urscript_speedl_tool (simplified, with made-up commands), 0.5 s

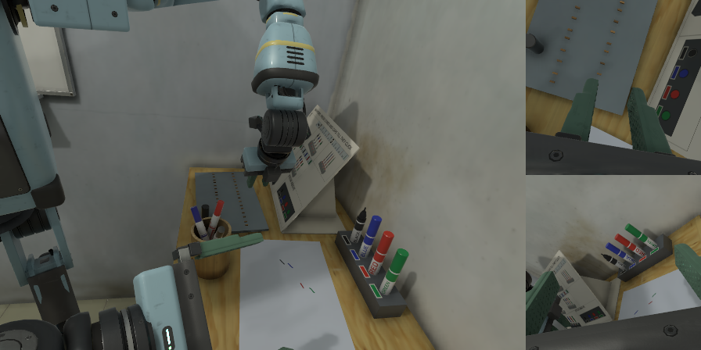R 29 259 196, 85 10 52, 34 65 -68, 110. L 25 357 600, -16 87 47, 94 0 33, 30. Base. Camera 503, 5 49 87, 99 -11 0

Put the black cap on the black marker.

right: speedl(in_tool([0.000, 0.000, 0.000, 0.00, 0.00, 0.00]), a=5)
right: rq_move(0)
left: speedl(in_tool([0.043, -0.210, 0.139, 0.51, 0.00, -0.91]), a=5)
left: rq_move(186)
set_base([0.000, 0.000, 0.000])
